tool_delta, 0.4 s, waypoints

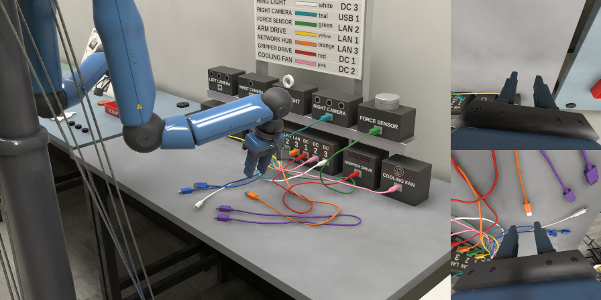R 51 572 1260, -24 92 32, -82 -1 -57, 34. L -336 538 1725, 31 94 16, -45 0 89, 34. Base. Camera 654, -2 38 93, 100 5 0

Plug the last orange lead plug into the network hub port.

R500510507497497490500 L500500500500500500500 B500500500
